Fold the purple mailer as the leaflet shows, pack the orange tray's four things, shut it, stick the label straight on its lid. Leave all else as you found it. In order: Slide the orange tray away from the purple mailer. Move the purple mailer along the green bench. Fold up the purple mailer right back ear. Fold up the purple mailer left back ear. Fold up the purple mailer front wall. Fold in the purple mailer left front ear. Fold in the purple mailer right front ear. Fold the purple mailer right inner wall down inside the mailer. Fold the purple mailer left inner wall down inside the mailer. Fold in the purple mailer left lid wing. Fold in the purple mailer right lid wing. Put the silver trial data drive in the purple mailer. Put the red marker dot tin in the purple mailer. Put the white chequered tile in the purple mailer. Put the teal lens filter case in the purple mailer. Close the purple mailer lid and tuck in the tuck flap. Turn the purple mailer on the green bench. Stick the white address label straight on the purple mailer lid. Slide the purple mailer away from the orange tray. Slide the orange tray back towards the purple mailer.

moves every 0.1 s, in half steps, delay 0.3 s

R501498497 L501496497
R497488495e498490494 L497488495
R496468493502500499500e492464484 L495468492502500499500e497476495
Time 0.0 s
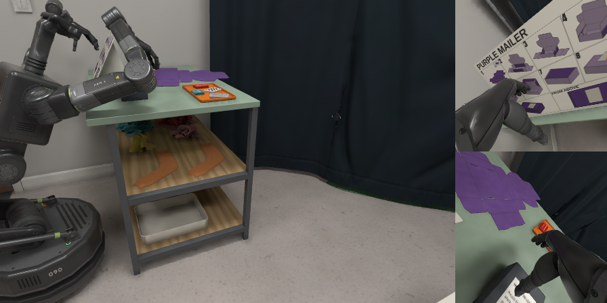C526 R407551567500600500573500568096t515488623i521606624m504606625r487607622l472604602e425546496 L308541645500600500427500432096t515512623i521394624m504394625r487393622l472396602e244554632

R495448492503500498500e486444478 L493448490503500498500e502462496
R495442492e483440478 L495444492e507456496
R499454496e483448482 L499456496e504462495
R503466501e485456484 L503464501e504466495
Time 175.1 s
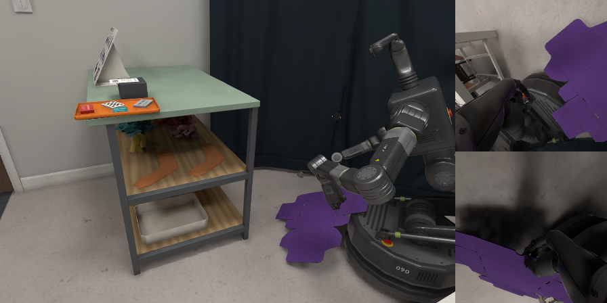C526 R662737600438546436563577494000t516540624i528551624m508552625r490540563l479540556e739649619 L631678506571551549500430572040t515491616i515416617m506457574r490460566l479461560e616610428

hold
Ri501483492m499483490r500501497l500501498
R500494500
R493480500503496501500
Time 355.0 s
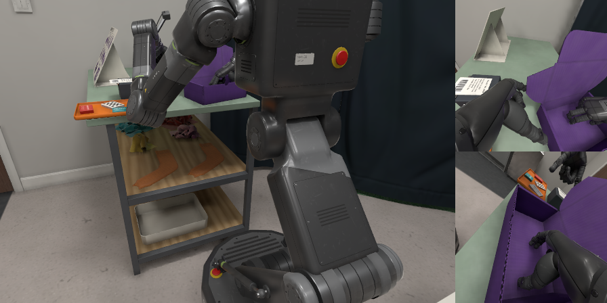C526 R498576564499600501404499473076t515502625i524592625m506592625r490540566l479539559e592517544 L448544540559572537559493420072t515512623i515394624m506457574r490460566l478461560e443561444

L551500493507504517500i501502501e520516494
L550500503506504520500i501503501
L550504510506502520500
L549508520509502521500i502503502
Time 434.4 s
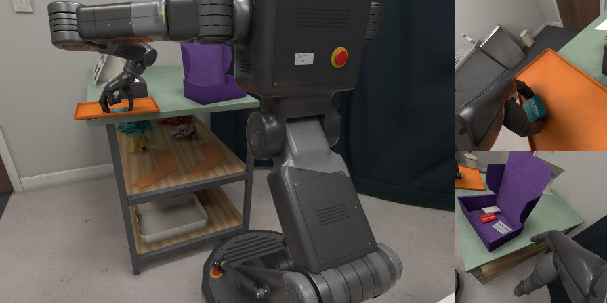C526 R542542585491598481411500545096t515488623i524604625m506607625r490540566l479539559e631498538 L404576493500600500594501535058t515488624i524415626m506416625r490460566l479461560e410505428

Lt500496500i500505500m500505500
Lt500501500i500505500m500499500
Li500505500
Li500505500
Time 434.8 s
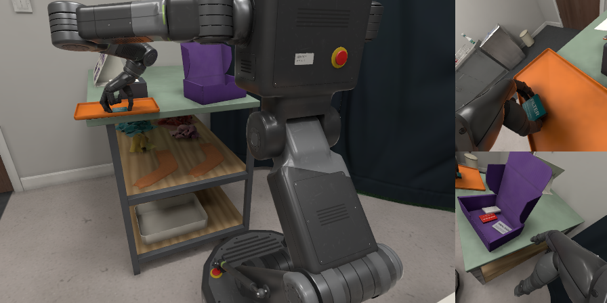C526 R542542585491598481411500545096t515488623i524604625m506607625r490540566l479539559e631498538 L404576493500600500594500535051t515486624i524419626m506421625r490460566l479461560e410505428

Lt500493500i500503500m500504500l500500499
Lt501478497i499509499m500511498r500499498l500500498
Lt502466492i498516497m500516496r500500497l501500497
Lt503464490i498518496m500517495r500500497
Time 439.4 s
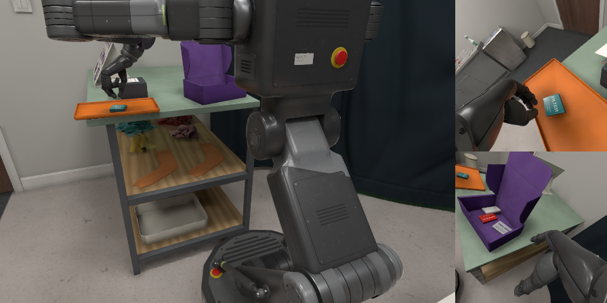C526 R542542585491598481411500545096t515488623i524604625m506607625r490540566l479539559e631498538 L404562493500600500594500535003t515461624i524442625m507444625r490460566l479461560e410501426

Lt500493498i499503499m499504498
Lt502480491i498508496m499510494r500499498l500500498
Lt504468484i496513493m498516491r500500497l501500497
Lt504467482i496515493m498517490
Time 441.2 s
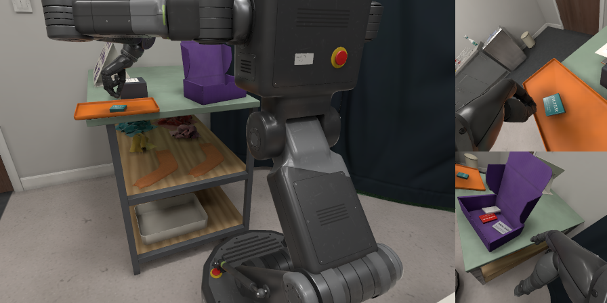C526 R542542585491598481411500545096t515488623i524604625m506607625r490540566l479539559e631498538 L404562493500600500594500535000t515454623i518446625m506451624r490457556l478458551e410501426

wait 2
L499500503500530500500t505470483m499514491
L497502507500558500500t503482491i503509496m499504496r500501502l500501501
L496502508500570500500t501511500i504492500m501484501r500501504l500501503
L496502508500572500500t501531502i504475501m501464502r500504507l501503506
L496502508500572500500t500536503i502473501m501470502r500502505l501501505
L497502509502570499500t500529501i502480500m500479500
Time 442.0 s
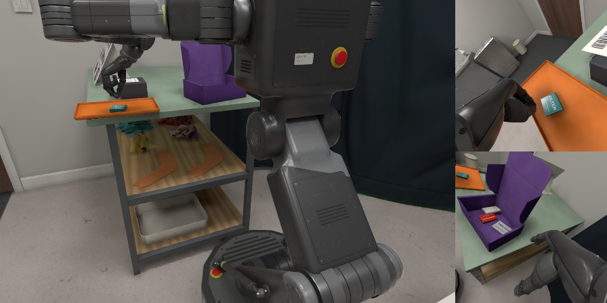C526 R542542585491598481411500545096t515488623i524604625m506607625r490540566l479539559e631498538 L403562494500600499599500515000t514454623i518446625m505451624r490457556l478458551e410501422

L497502509503572501500i501489499m500492499r500500502l500500502
L496502508503572501500t500506499r500500502
L496500508502570499500r500500502l500500502
L496502508502570499500r500500502
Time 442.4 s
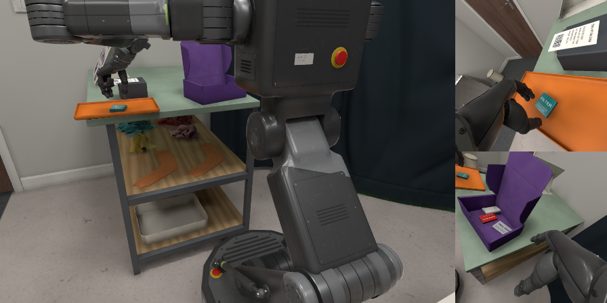C526 R542542585491598481411500545096t515488623i524604625m506607625r490540566l479539559e631498538 L402563496500600499593499464052t515486625i523420626m506418626r490460562l479460556e411501410

L496502508500572500500r500500502
L496502508500570500500l501500501
L495502511502568499500
L495502511502564499500
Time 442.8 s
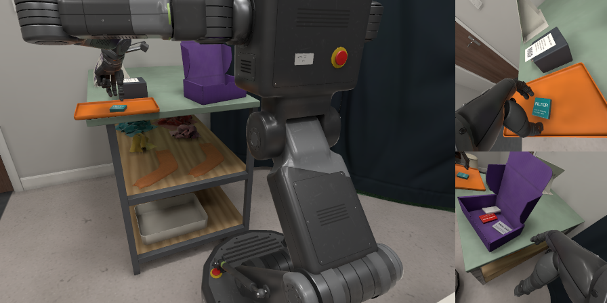C526 R542542585491598481411500545096t515488623i524604625m506607625r490540566l479539559e631498538 L401564498500600499562499422062t515492624i523415625m506414625r490460565l478460558e413500401

L497498507503542501500
L500498500503518501500
hold
L502496499
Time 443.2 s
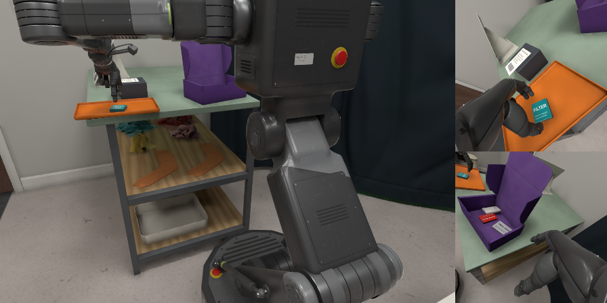C526 R542542585491598482411500545096t515488623i524604625m506607625r490540566l479539559e631498538 L400565500500600499517499401062t515492624i523415625m506414625r490460566l479460559e413500401

L502496499
hold
hold
hold
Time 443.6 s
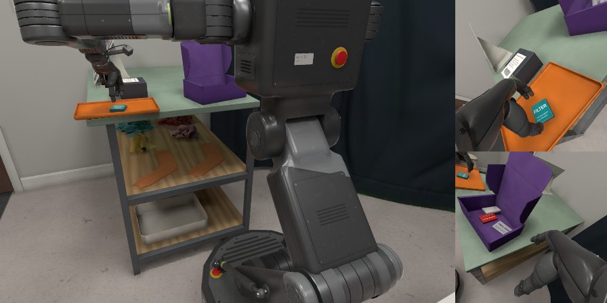C526 R542542585491598482411500545096t515488623i524604625m506607625r490540566l479539559e631498538 L400565500500600500509500400062t515492624i523415625m506414625r490460566l479460559e413501401

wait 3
L503524498
L502546496
L502544496
L502526499
L503516498
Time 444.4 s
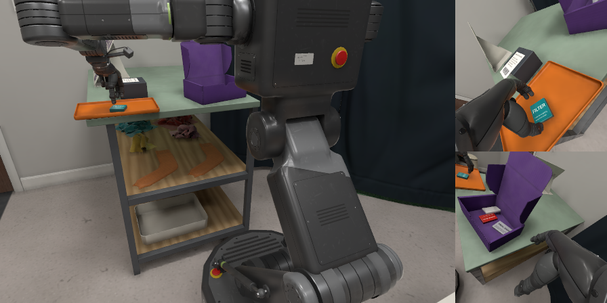C526 R542542585491598482411500545096t515488623i524604625m506607625r490540566l479539559e631498538 L400569500500600500509500400062t515492624i523415625m506414625r490460566l479460559e413501401

L503512498
L502506499
hold
hold
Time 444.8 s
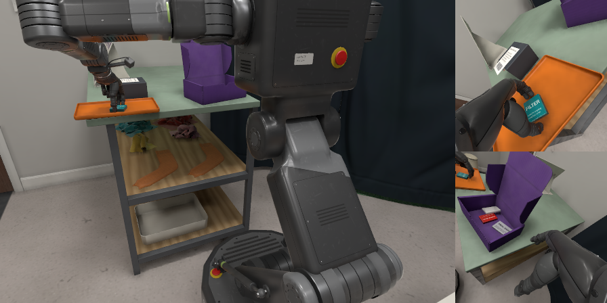C526 R542542585491598481411500545096t515488623i524604625m506607625r490540566l479539559e631498538 L400575500500600500509500400062t515492624i523415625m506414625r490460566l479460559e412502403

Lt500497500i500503500m500503500
Lt500495500i500505500m500505500
Lt500495500
Lt500495500i500505500m500505500
Lt500496500i500505500m500505500
Lt500496500i500505500m500505500
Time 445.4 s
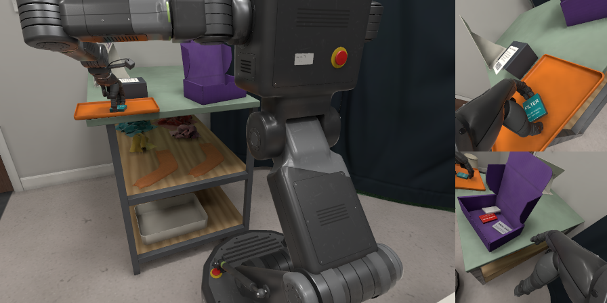C526 R542542585491598481411500545096t515488623i524604625m506607625r490540566l479539559e631498538 L400576500500600500509500400058t515490624i523417625m506417625r490460566l479460559e412502403

Lt500501500i501500500m500505500
Lt500496500i500501500m500501500
Lt500490499i500503499m500503499r500500497l500500498
Lt501485498i499506499m500504498
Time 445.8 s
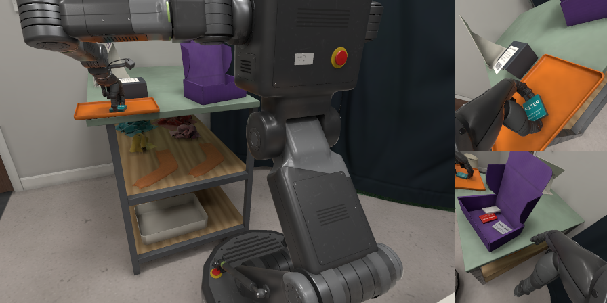C526 R542542585491598481411500545096t515488623i524604625m506607625r490540566l479539559e631498538 L400576500500600500509500400049t515487624i523422625m506422625r490460566l479460559e412502403

Lr500500497l500500497
Lt501486498i499507499m500507498r500500497
Lm500507499r500500497l501500498
Lr500500497l501499498
Lr500500497l500499498
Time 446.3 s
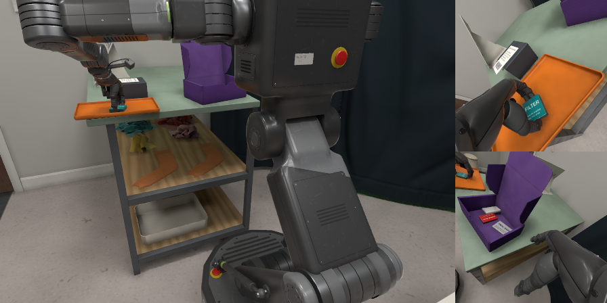C526 R542542585491598481411500545096t515488623i524604625m506607625r490540566l479539559e631498538 L400576500500600500509500400048t515485624i524422625m506422625r490460563l479460557e412502403

hold
Lr500499497l500500498
hold
Ll500499498
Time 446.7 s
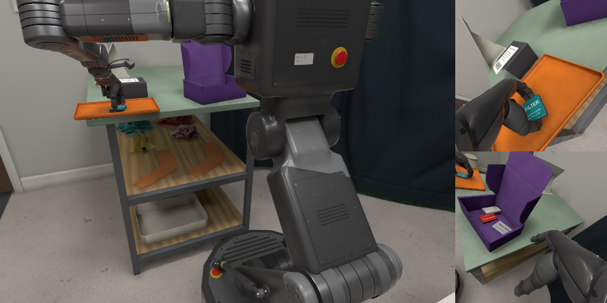C526 R542542585491598481411500545096t515488623i524604625m506607625r490540566l479539559e631498538 L400576500500600500509500400047t515485624i523422625m506422625r491460559l479459554e412502403

hold
Lr499499499l500499499
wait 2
Lr500498499l500500499
hold
L502490499
L502482499
L502474499
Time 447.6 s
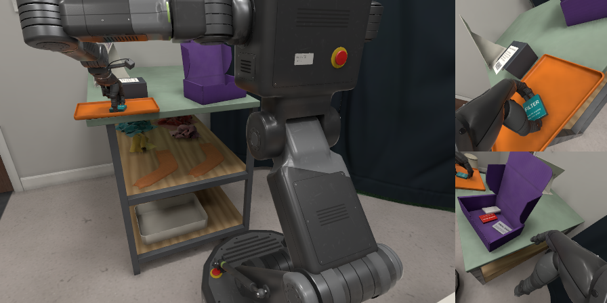C526 R542542585491598481411500545096t515488623i524604625m506607625r490540566l479539559e631498538 L400576500500600500509500400047t515485624i523422625m506422625r490457556l478458551e412502403

L503468501
L503456501
L503452498
L502468499
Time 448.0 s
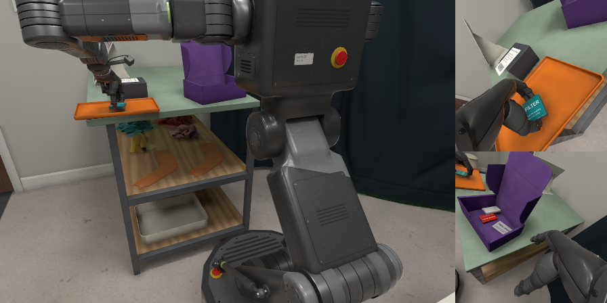C526 R542542585491598481411500545096t515488623i524604625m506607625r490540566l479539559e631498538 L399572500500600500509500400047t515485624i523422625m506422625r490457556l478458551e412502402

L502488499
hold
hold
hold
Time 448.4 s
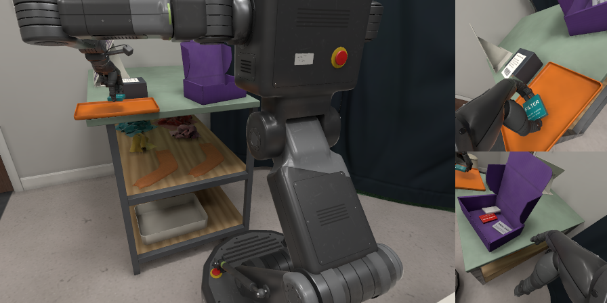C526 R542542585491598481411500545096t515488623i524604625m506607625r490540566l479539559e631498538 L400565500500600500509500400047t515485624i523422625m506422625r490457556l478458551e413501400

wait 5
L508494502500498500500
L539484520500490500500
L574472540500480500500
L591466551498476501500
L593466551498474501500
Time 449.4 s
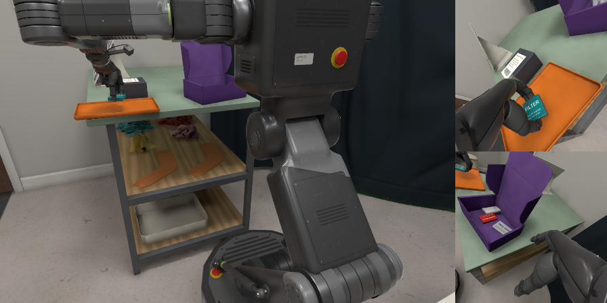C526 R542542585491598481411500545096t515488623i524604625m506607625r490540566l479539559e631498538 L401565500500600500511500401047t515485624i523422625m506422625r490457556l478458551e413501400

L592464549500474500500t500487499i500507500e490496569
L591466548502474499500
L595468546500474500500
L598474543500474500500
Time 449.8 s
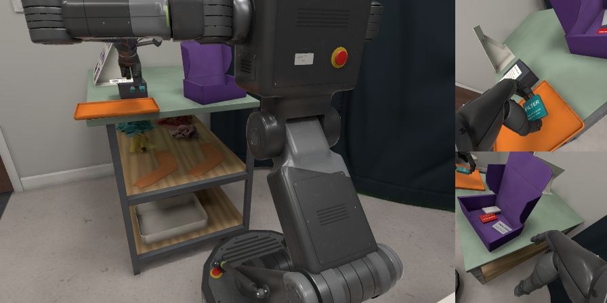C526 R542542585491598481411500545096t515488623i524604625m506607625r490540566l479539559e631498538 L422558512500600499530499405047t515485624i523422625m506422625r490457556l478458551e411501412

L599478538500476500500
L604486530500476500500e518498611
L606490523500474500500e526494617
L608494522500476500500e535498618
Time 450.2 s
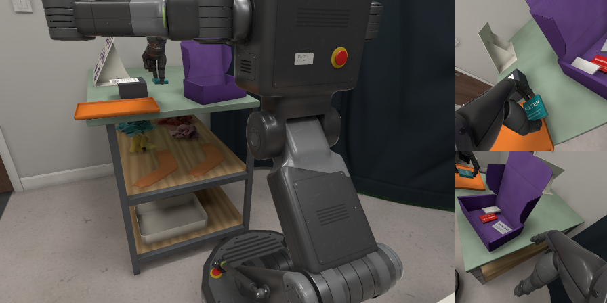C526 R542542585491598481411500545096t515488623i524604625m506607625r490540566l479539559e631498538 L439553521500600500545500411047t515485625i524423626m506422625r490457556l478458551e410501427

L605498522500484500500e542504611
L606496526e549502604
L596498540e558502599
L587498555e563502593
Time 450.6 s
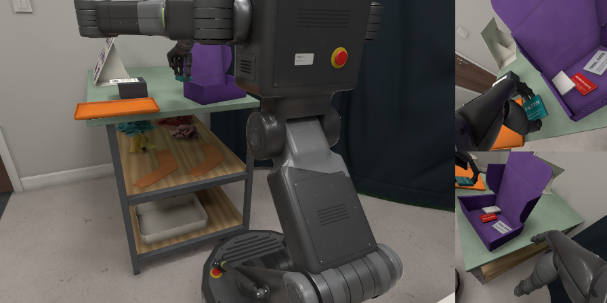C526 R542542585491598481411500545096t515488623i524604625m506607625r490540566l479539559e631498538 L462551526500600500560500420047t515485625i524423626m506422625r490457556l478458551e415501451

L573500571e568502585
L562500584e567502573
L554504589e570504566
L549510590e569506558
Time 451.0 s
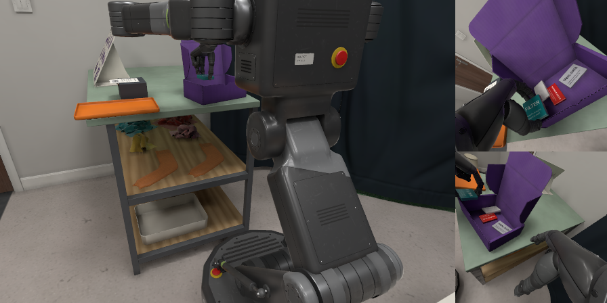C526 R542542585491598481411500545096t515488623i524604625m506607625r490540566l479539559e631498538 L482551536500600500561500421047t515485625i524423626m506422625r490457556l478458551e428501473

L538532583
L524554573
L510580548
L499590524t502486498
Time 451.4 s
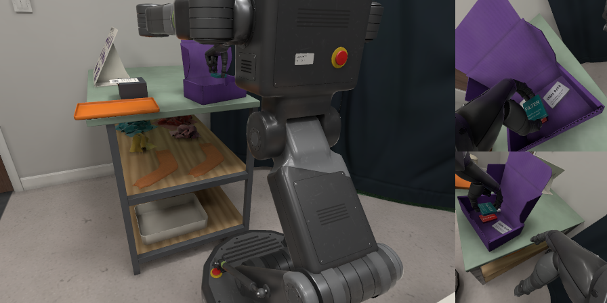C526 R542542585491598481411500545096t515488623i524604625m506607625r490540566l479539559e631498538 L493553556500600499561499421047t515485625i524423626m506422625r490457556l478458551e443502488

L496566508
L496532501e504512499
L496514498
L499510498
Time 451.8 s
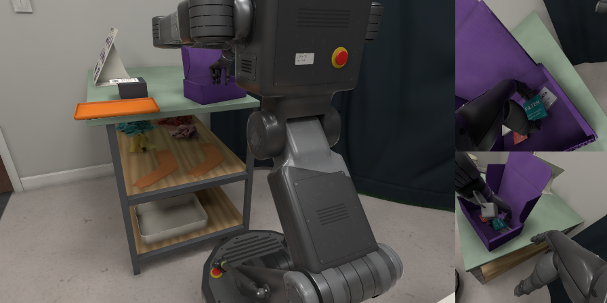C526 R542542585491598481411500545096t515488623i524604625m506607625r490540566l479539559e631498538 L496570565500600499561499421047t515485625i524423626m506422625r490457556l478458551e452510493

L498508497
hold
hold
hold
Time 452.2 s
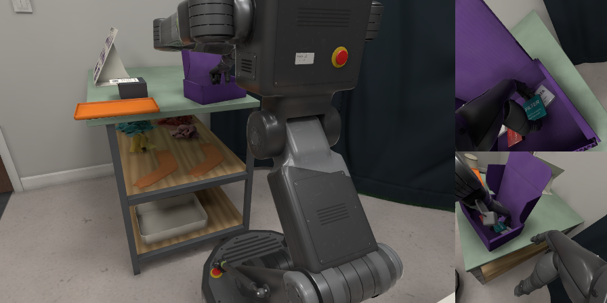C526 R542542585491598482411500545096t515488623i524604625m506607625r490540566l479539559e631498538 L496573566500600500561500421047t515485625i524423626m506423625r490457556l478458551e453512493

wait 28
Lt500486498m499506499
hold
Lt500488498i500505499m499505499
Lt500495500i500502500m500502500
Lt501500500i500499500m501500500
Lt500501500m501499500
Lt500501500i500498500m500498500
Lt500502500i500497500m500497500
Lt500504500i500494500m500494500
Lt500508500i500488500m500489500r500501502l500501501
Lt500506500i500487500m500489500r500502506l501502506
Lt500503500i500489500m500491500r500502504l500502504
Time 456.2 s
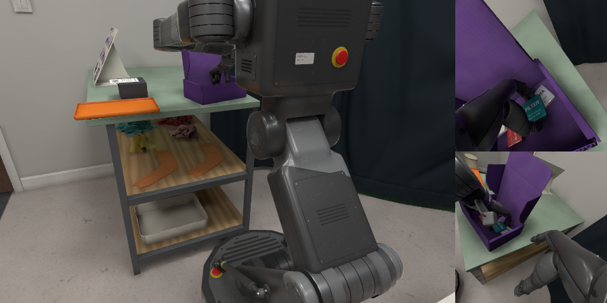C526 R542542585491598481411500545096t515488623i524604625m506607625r490540566l479539559e631498538 L496573566500600500561500421051t515488625i524422625m506421625r490457556l478458551e453513492

L496500498i500493499m500498500r500502507l501502504
L499474498i500499500m500502501l501501503
L499442496i500502500m500504500r500501505
L501412480i500505500
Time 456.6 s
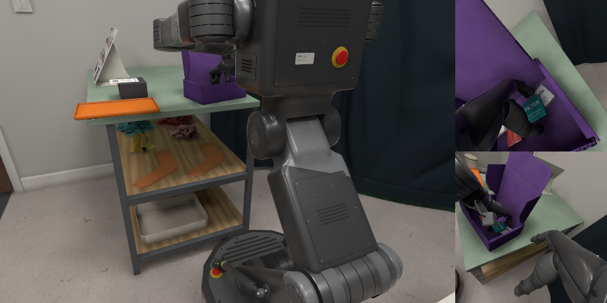C526 R542542585491598481411500545096t515488623i524604625m506607625r490540566l479539559e631498538 L496574565500600500561500421070t515494625i524410625m506409625r490459560l478460555e453513492

L502398460l500500501e476446492
L489410436502500499500i500503500l500500501
R496494498t500506502i500498501m500498500 L468436411502500496500l500500501
R483458504503506498500t500512502i500493501m500493500 L451464393505500489500
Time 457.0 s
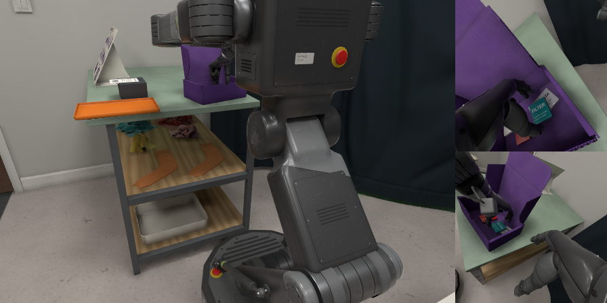C526 R542542585491598481411500545096t515488623i524604625m506607625r490540566l479539559e631498538 L496564564500600500561500421068t515494625i524410625m506412625r490460566l479461558e451508492

R470410513508516497500t500516501i500488500m500488500 L441480388509500485500e402502409
R461380516509522496500i500489500m500488500 L428490394512500482500e399508387
R459376517508522495500t499508499i500490499m500488500 L418492408513500480500e405510366
R450382519508522495500t499510500i500489500m500488500 L402496445513500480500e418512357
